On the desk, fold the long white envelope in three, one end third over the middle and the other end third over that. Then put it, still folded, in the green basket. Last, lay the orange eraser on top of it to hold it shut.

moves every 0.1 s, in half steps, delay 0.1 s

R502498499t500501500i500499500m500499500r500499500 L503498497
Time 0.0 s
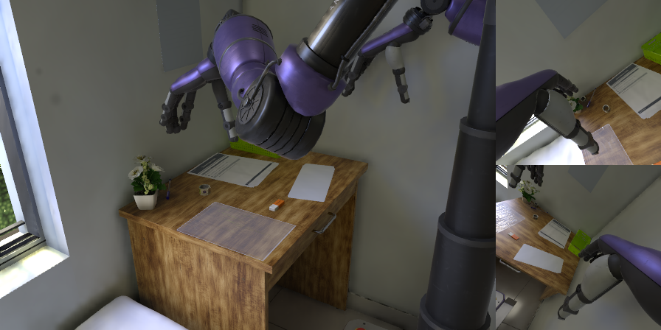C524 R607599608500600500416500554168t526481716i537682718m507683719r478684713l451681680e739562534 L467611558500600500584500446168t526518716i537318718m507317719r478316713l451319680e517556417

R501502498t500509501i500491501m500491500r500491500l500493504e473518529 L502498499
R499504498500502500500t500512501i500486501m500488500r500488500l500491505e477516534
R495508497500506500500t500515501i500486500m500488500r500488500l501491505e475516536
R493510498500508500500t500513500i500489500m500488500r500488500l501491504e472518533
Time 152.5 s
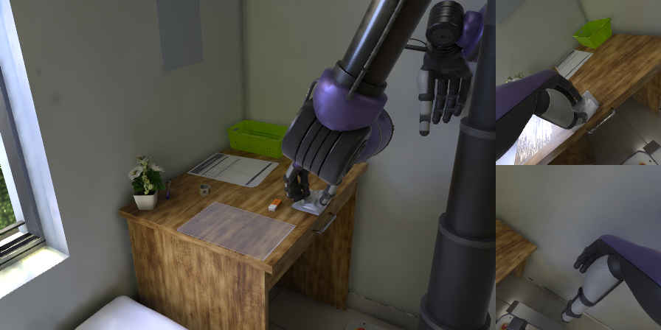C524 R638609568500600500551500586118t516479714i537623719m507623719r478624713l452628691e739555506 L554669553497600505574505433045t528437718i537366719m507366719r478365713l452361691e536567416

L503466497
L502464499
L502478499
hold
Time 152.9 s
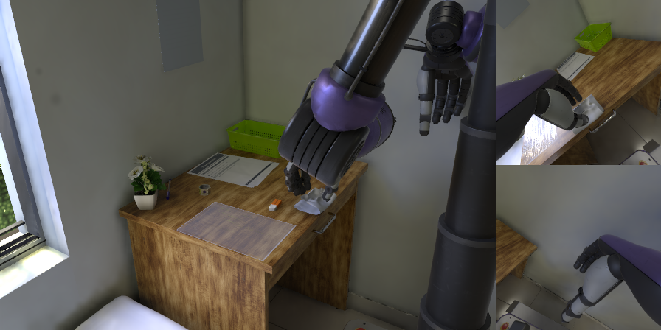C524 R638609568500600500551500586118t516479714i537623719m507623719r478624713l452628691e739555506 L554662553498600505574505433053t527445720i537366719m507365719r478365713l452361691e535567415

hold
hold
L501498498
hold
hold
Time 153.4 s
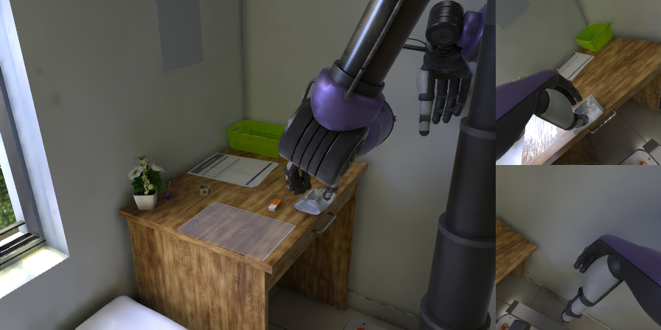C524 R638609568500600500552500586118t516479714i537623719m507623719r478624713l452628691e739555506 L554662553498600505574505433053t527445720i537365719m507365719r478365713l452361691e535566415

Lt499508497i501508501m500509501r499510501l499514501
Lt498515499i502507501m499507502r497507502
Lt494534502i502507501m499507502r497507502l499514500
Lt494536502i500507501m500507502r499508501l500513500
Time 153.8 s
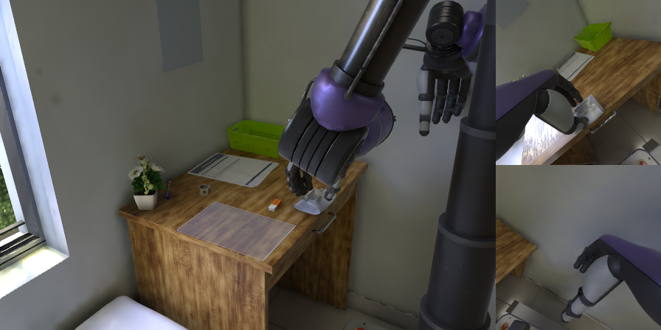C524 R638609568500600500551500586118t516479714i537623719m507623719r478624713l452628691e739555506 L554662553498600505574505433057t526455718i538372720m506372721r476372714l451374692e535566415

Lt494535499i499507501m500508501r501509500l500512500
Lt495530496i499507501m501509500r501510500l500511500
Lt496521497i500507501m500511499r501510499l501510499
Lt498512498i500509500m501511499r501511499
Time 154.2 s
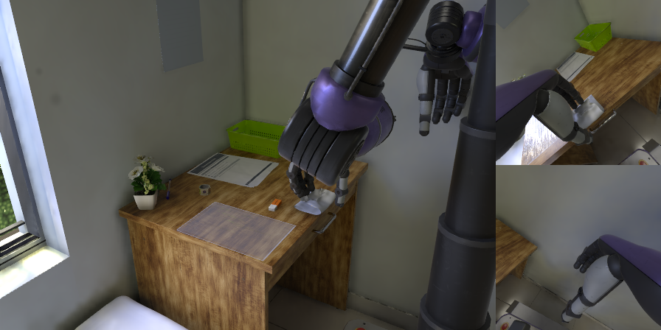C524 R638609568500600500551500586118t516479714i537623719m507623719r478624713l452628691e739555506 L554662553498600505574505433092t519500718i538380722m506382722r476382715l450388692e535566415

Li499511499m500511498r501511498
Li499512498m501510498r501509499
Li499511498r501506499
hold
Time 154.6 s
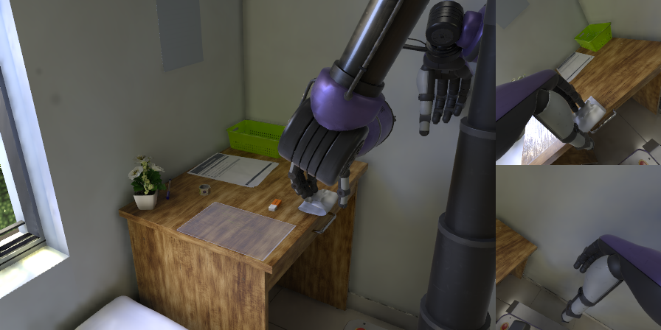C524 R638609568500600500552500586118t516479714i537623719m507623719r478624713l452628691e739555506 L554662553498600505574505433086t517507717i537394721m507396720r478396713l451394691e535566415

Li500503499
hold
hold
L502504499502496501500e498496513
L501510498506488505500t500499500e513504515
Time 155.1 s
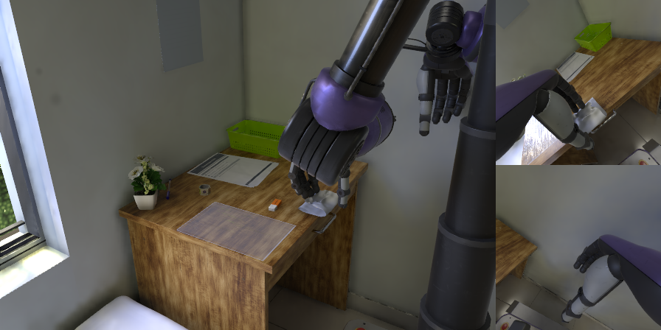C524 R638609568500600500551500586118t516479714i537623719m507623719r478624713l452628691e739555506 L554662553498600505575505434082t517507717i537398719m507398720r478397713l451394691e535566415

L501518498507482508500
L501526498507480510500
L502526499507484510500t500499500
L503524497505492511500
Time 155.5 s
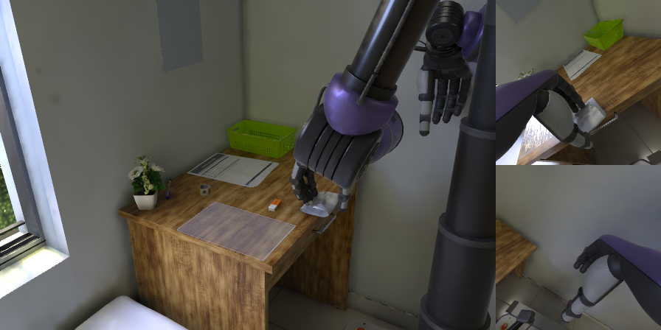C524 R638609568500600500552500586118t516479714i537623719m507623719r478624713l452628691e739555506 L554667553492599509582512444081t517506717i537398719m507398720r478397713l451394691e541569416

L510516493505498509500t500499501
L521508488505500509500t500498501
L525504484505500509500t500499500
L526504482505500509500t500503499e507502502
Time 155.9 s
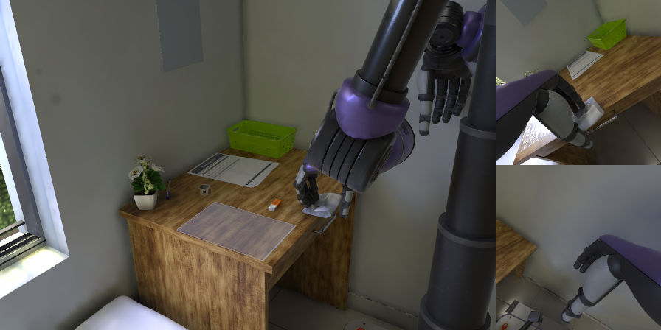C524 R638609568500600500552500586118t516479714i537623719m507623719r478624713l452628691e739555506 L556669552485598513582520447080t518504718i537398719m507398720r478397713l451394691e547571416

L525504484504500507500t500503499
L521504486504500507500t500501500
L515510487508500512500
L514516490512500519500
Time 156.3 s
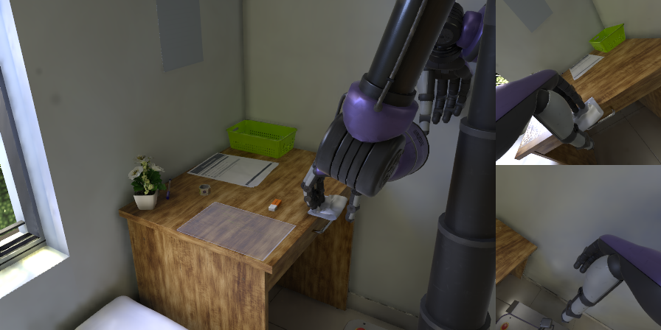C524 R638609568500600500551500586118t516479714i537623719m507623719r478624713l452628691e739555506 L560670549478596517581527448082t517506717i537398719m507398720r478397713l451394691e551572414

L514518490516500525500
L514518490516500527500t500501500
L510516493511500518500
L505510494504500505500t500501500
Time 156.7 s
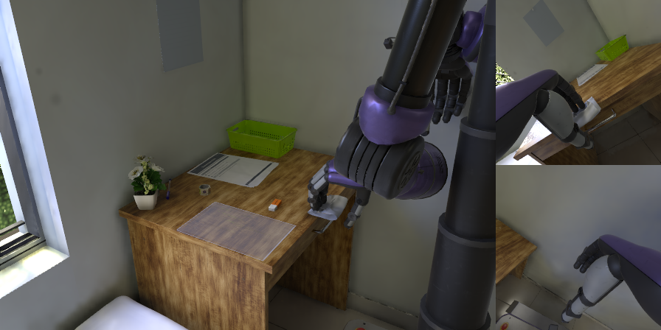C524 R638609568500600500552500586118t516479714i537623719m507623719r478624713l452628691e739555506 L561672548461588528573548452083t517506717i537398719m507396720r478397713l451394691e559574415

Lt500502500
hold
hold
L499506498499500498500
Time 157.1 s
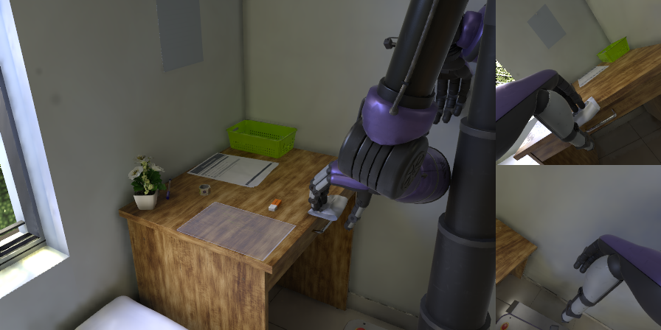C524 R638610568500600500552500586118t516479714i537623719m507623719r478624713l452628691e739555506 L561672548460587529573550453085t517508717i537398719m507395720r478397713l451394691e560575416

Lt501497500
Lt502486502
Lt502486502
Lt502487502
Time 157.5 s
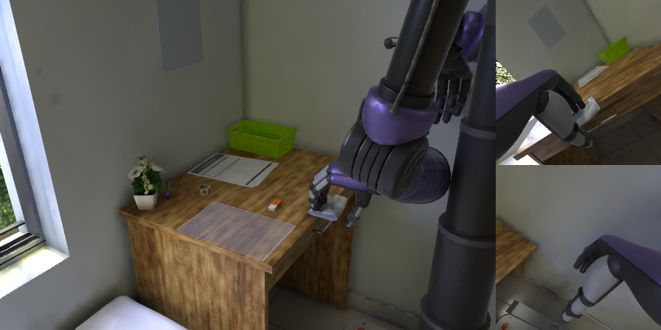C524 R638610568500600500551500586118t516479714i537623719m507623719r478624713l452628691e739555506 L561672548459587529573550453077t518500718i537398719m507396720r478397713l451394691e560575416

Lt502486501
Lt502486501
Lt502486500
Lt502486500
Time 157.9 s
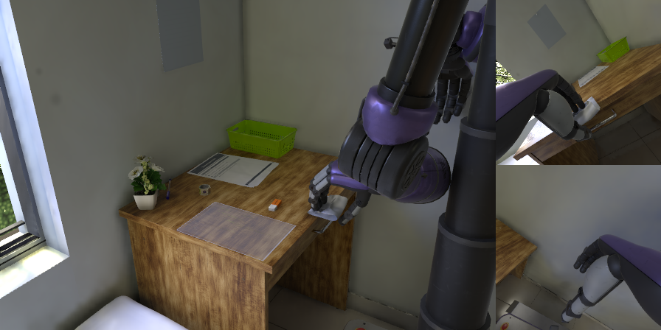C524 R638610568500600500551500586118t516479714i537623719m507623719r478624713l452628691e739555506 L561672548459587529573550453059t521483720i537398719m507396720r478397713l451394691e560575416

Lt502486499
Lt502486499
Lt502487499
Lt502488499
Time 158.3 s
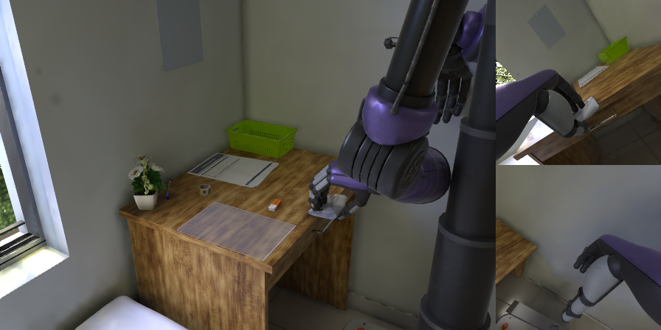C524 R638610568500600500551500586118t516479714i537623719m507623719r478624713l452628691e739555506 L561672548459587529573550453042t524466719i537398719m507396720r478397713l451394691e560575416

Lt502489499
Lt502490499
L499506498499500496500t501492499
L496502501493500490500e473492506
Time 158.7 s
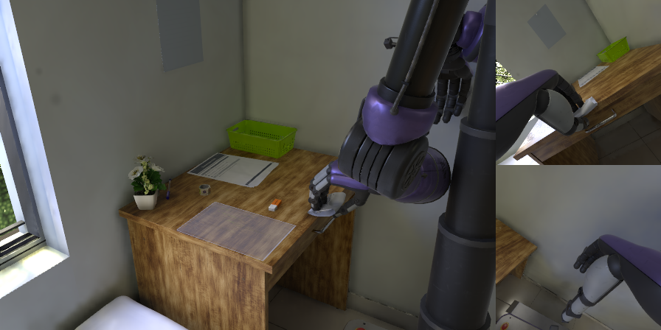C524 R638610568500600500551500586118t516479714i537623719m507623719r478624713l452628691e739555506 L561672548459587529573550453029t526453718i537398719m507396720r478397713l451394691e560575416

L491500505488500481500
L487498506484500473500
L489498505483500470500
L489498505483500472500
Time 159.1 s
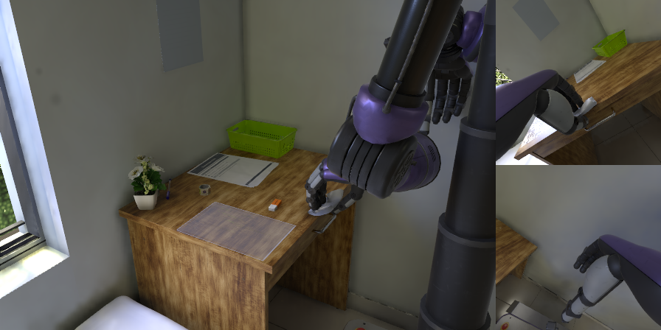C524 R638610568500600500551500586118t516479714i537623719m507623719r478624713l452628691e739555506 L560671549472594520579535449025t526449718i537399719m507397719r478398713l451394691e555573415

L489500505483500472500e457486510
L491500505484502475500e458486514
L492502502488502479500e467488514
hold
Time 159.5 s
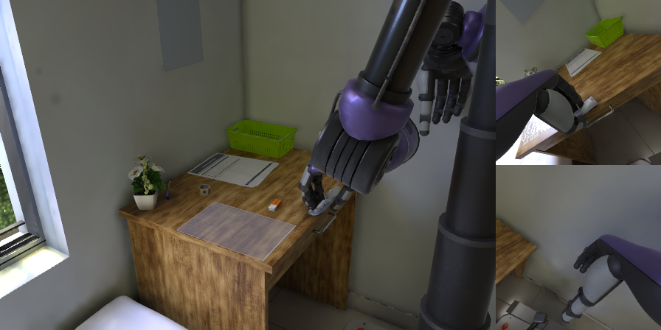C524 R638610568500600500551500586118t516479714i537623719m507623719r478624713l452628691e739555506 L559670550490599509583513446024t526449718i537400719m507398719r478398713l451394691e548571415

hold
L501506498499500498500
L501506498
hold
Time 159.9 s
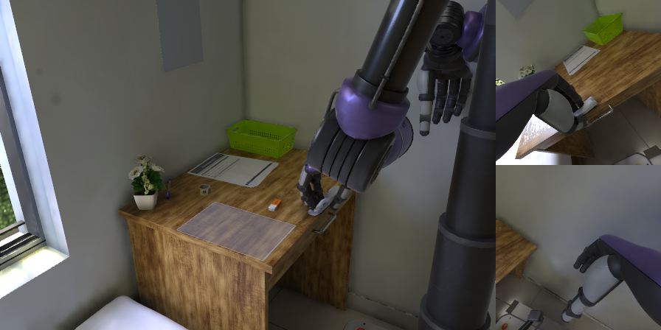C524 R638609568500600500552500586118t516479714i537623719m507623719r478624713l452628691e739555506 L559670550493600507583509446024t526449718i537400719m507398719r478398713l451394691e547571415

Lt499498501
Lt501489498
Lt501488497
Lt502487497
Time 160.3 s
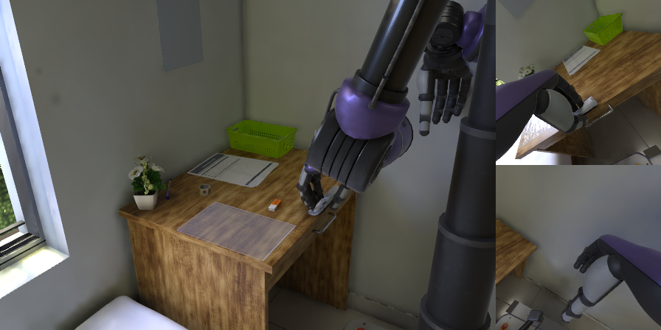C524 R638609568500600500552500586118t516479714i537623719m507623719r478624713l452628691e739555506 L559670550493600507583510446018t527443717i537400719m507398719r478398713l451394691e547571415

Lt501490498
hold
Lt501492498
Lt502492498
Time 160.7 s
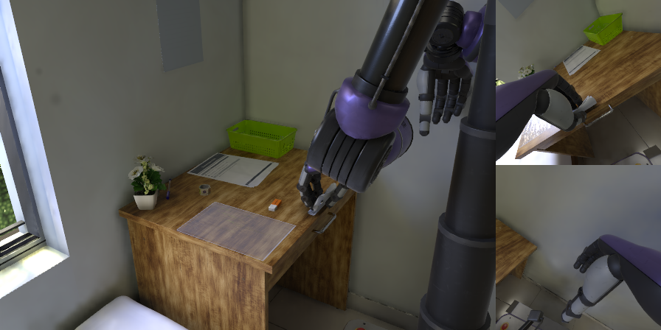C524 R638609568500600500551500586118t516479714i537623719m507623719r478624713l452628691e739555506 L559670550493600507583510446007t528432715i537400719m507398719r478398713l451394691e547571415

Lt502492498
Lt502493498
Lt502492498
hold
Lt502492498
Lt502492497
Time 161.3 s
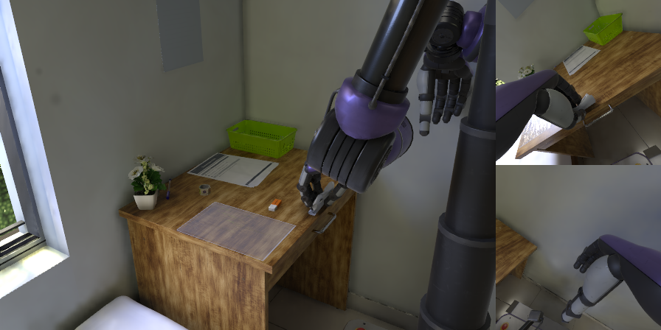C524 R638609568500600500552500586118t516479714i537623719m507623719r478624713l452628691e739555506 L559670550493600507583510446001t529425713i537398719m507398719r478398713l451394691e547571415

L499504498500500500500t502492497
L496494501t502491497
L494482502502500501500
L491470505503500503500
L491466505504500505500t502492497
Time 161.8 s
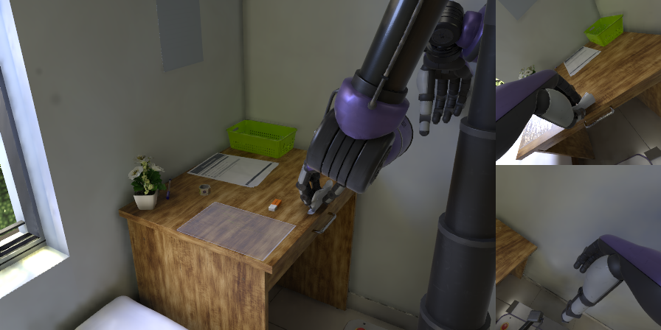C524 R638610568500600500551500586118t516479714i537623719m507623719r478624713l452628691e739555506 L558668550492599508583511446000t530422713i537396720m507397720r478398713l451394691e546571415

L490466507502500506500t502492497e481492514
L490466509502500506500t502492497e480490516
L486462517502502506500e478490519
L481460528504504505500t501492497e478488523
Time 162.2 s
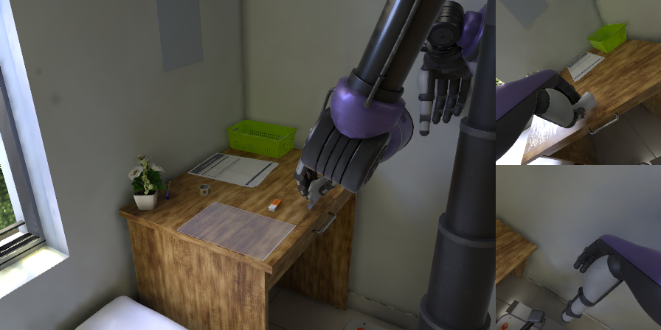C524 R638609568500600500552500586118t516479714i537623719m507623719r478624713l452628691e739555506 L555660552488599511583516446000t530420712i537395720m507397720r478398713l451394691e544570415

L475462551504506505500e474484539
L469466572503510503500t501492497e470478553
L466468583503512503500e467476560
L466468583505512503500e467474558
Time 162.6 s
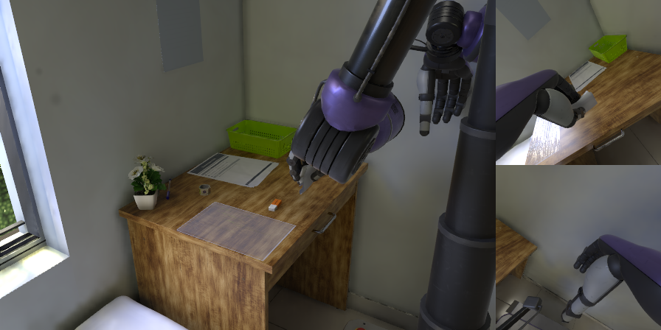C524 R638609567500600500552500586118t516479714i537623719m507623719r478624713l452628691e739555506 L550653563485598514579520442000t531419712i537394720m507397720r478398713l451394691e540568421

L467468580506514505500t501492497e468472555
L466466583507514504500e470470555
L466468583507512504500e472468554
L466468583509512504500t502492497e474468555
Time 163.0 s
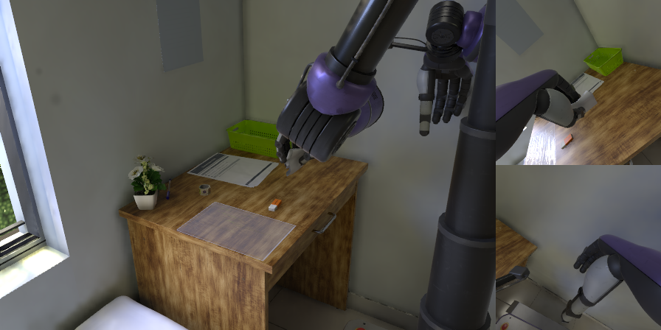C524 R638609567500600500551500586118t516479714i537623719m507623719r478624713l452628691e739555506 L542647582484597517573523435000t531419712i537394720m507397720r478398713l451394691e535562433

L465468581509514504500e476466553
L465468581507514504500e478466554
L465468581507512504500t501491497e481464558
L466468583509512504500e484462559
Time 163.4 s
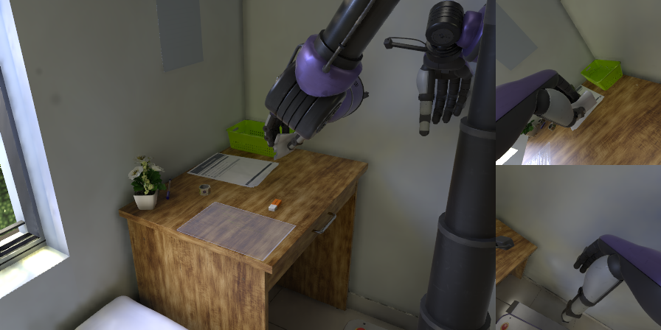C524 R638609568500600500551500586118t516479714i537623719m507623719r478624713l452628691e739555506 L534641601483596521565527429000t531419712i537393721m507397720r478397713l451394691e530555445

L464466583509512504500e486460558
L465466581509514504500t502490496e490460559
L465466579509512504500e495460560
L465466581510512505500e500458563
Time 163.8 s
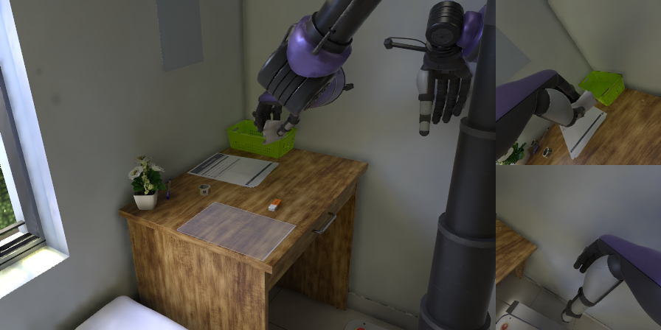C524 R638609568500600500551500586118t516479714i537623719m507623719r478624713l452628691e739555506 L526635620483595526557531424000t531418712i537393721m507397720r478397713l451394691e527547457

L465468581510512505500i499505499e506456565
L468468576509512504500t502490496e513456565
L475470557509508504500e514464554
L483478536509504504500t502490496e516476539
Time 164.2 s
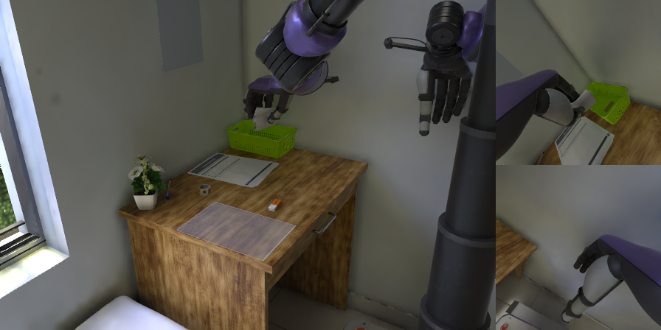C524 R638609568500600500551500586118t516479714i537623719m507623719r478624713l452628691e739555506 L518629638484594530549534419000t531417712i537392721m507397720r478397713l451394691e527538470

L494488514507502502500e515490523
hold
Lt502490496
hold
